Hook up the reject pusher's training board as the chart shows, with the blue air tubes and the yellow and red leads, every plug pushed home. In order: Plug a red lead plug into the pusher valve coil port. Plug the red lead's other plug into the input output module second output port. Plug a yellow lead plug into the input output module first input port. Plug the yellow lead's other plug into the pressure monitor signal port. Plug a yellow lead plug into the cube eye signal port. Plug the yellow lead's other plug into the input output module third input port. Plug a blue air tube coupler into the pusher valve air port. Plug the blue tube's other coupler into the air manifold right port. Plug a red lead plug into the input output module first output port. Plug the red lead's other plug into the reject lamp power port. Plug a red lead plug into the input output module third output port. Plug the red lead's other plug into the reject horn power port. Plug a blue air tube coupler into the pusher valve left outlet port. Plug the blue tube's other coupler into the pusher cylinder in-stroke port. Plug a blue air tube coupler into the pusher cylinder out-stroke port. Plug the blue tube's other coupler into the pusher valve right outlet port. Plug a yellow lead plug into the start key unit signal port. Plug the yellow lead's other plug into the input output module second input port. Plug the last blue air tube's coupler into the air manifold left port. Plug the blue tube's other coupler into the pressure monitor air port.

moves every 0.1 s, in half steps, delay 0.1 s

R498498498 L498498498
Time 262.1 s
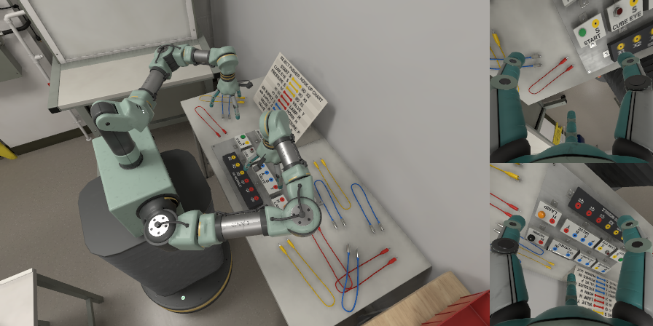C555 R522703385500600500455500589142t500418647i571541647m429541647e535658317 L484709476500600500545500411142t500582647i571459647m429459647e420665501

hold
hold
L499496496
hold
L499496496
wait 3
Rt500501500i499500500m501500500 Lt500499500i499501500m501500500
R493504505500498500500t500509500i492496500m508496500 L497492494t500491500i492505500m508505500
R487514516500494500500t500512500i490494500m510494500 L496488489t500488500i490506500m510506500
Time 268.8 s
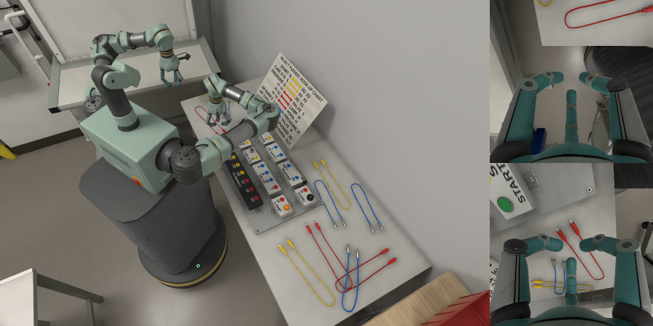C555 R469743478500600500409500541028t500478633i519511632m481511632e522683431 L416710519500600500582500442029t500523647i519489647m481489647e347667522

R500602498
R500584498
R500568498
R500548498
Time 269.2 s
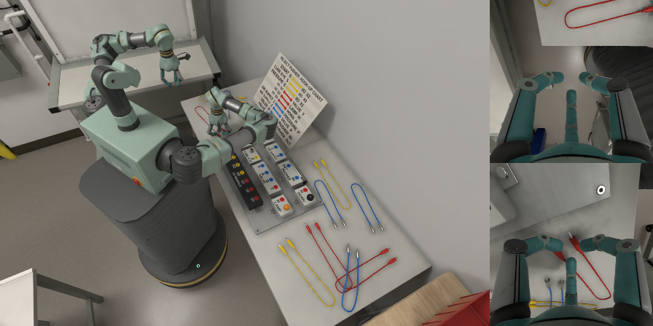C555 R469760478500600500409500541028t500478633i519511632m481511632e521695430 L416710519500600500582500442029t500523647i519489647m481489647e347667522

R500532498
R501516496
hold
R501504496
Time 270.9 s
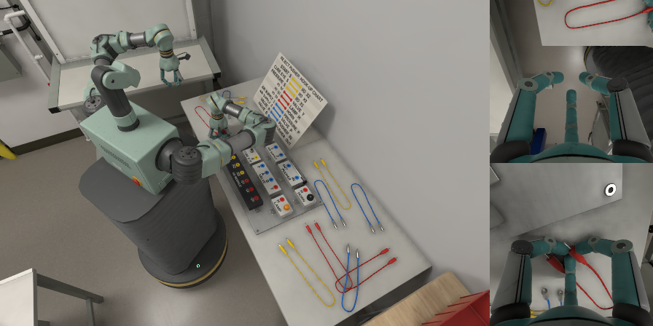C555 R469765478500600500409500541010t500487631i513508631m490504630e520700430 L416710519500600500582500442029t500523647i519489647m481489647e347667522

Rm506501498
hold
hold
R502494498
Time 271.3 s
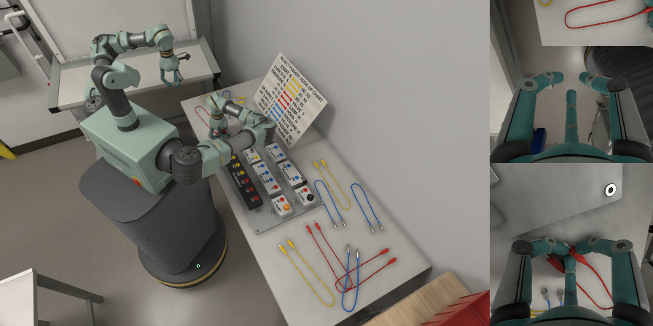C555 R469765478500600500409500541010t500487631i513508631m490504630e520700430 L416710519500600500582500442029t500523647i519489647m481489647e347667522

R502488498
R502480498
R500468498i490492493
R500450498m507501497
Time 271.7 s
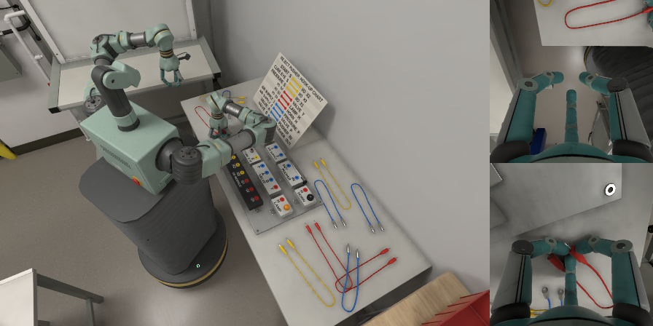C555 R469764478500600500409500541010t500488631i513508631m490504630e520699430 L416710519500600500582500442029t500523647i519489647m481489647e347667522

R499432504 L500496502495500497500
R493414530504500501500 L506498523483500483500
R486408559507500503500 L512500549468500467500
R481416589515500506500 L518504572453500453500
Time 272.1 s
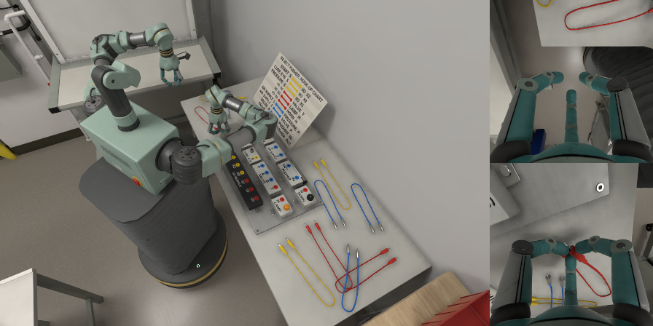C555 R469755479500600500409499541010t500487631i514507631m490505630e520693431 L416710520502600497581496442029t500523647i519489647m481489647e346668522

R477434605519502507500 L522508583444500445500
R477452614526502510500 L529514588441498439500
R477466615530502511500 L537518585441498439500
R477476614533502513500 L544524578443498441500
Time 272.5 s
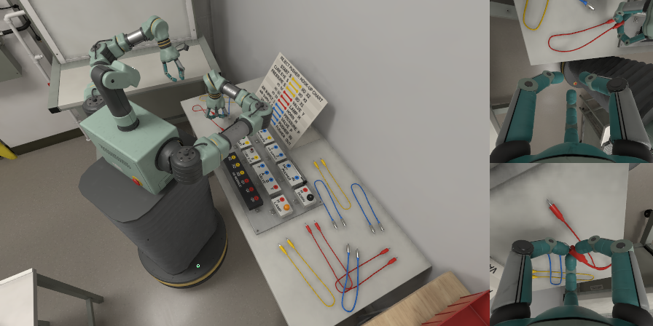C555 R465743496496599510409493541010t500487631i514507631m490505630e515687438 L421711532530590468575457449029t500523647i519489647m481489647e342677522

R478484611533502513500i490492492m506502497 L548530569446498442500
R479490603530502511500 L552538554453498449500
R481494592528500511500 L553544540460498458500
R482496582526500510500 L555546527466500465500
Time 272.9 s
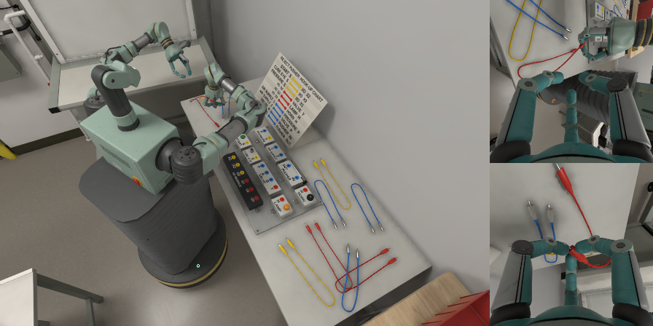C555 R462740516489596527411479539010t500487631i514507631m490505630e509690443 L429715544555561443555422470029t500523647i519489647m481489647e351687523

R486496571524502508500 L563554510475500474500
R488498559519502507500 L571562490483498483500
R491498540515500506500 L568564472492498491500
R496498523 L555554464
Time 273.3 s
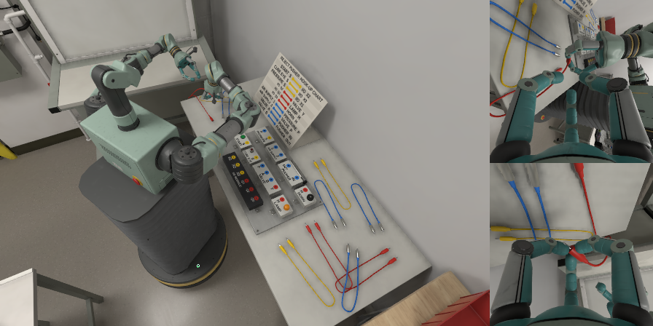C555 R459740530485591539412470537010t500487631i514507631m490505630e503694446 L439724547564540434540410484029t500523647i519489647m481489647e368695523

R497498509506500501500m505502498 L535534470
L519518479
L508506486
hold
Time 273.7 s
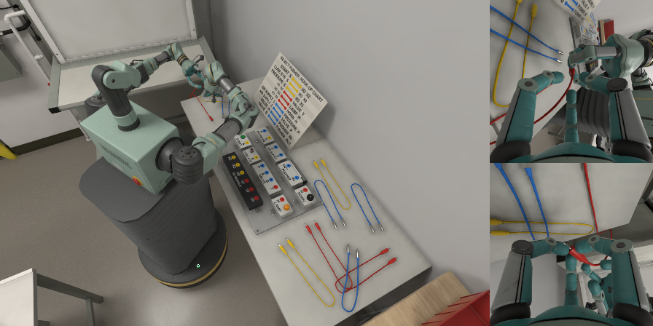C555 R458740533484589543412467535010t500487631i514507631m490505630e502696446 L447731543565538434539409486029t500523647i519489647m481489647e372700521

hold
hold
hold
Ri489493492m505503499
L499494492
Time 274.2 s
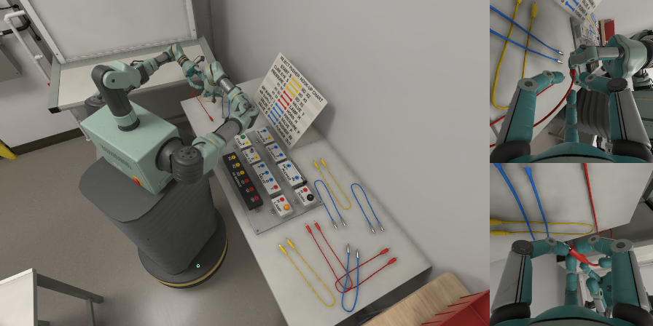C555 R458740533484589543412467535010t500487631i514507631m490505630e502696446 L447732543565538434539409486029t500523647i519489647m481489647e372701521

L498494490
hold
hold
hold
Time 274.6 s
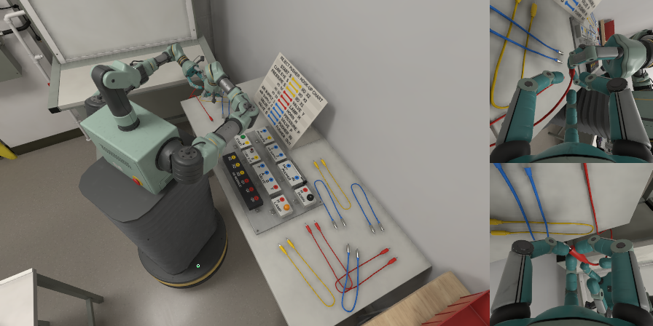C555 R458740533484589543412467535010t500488631i514507631m490505631e502696446 L447732542565538434539409486029t500523647i519489647m481489647e371701521

L502500487500498498500
L507504481501494496500
L513510471501490494500
L520512464503488493500
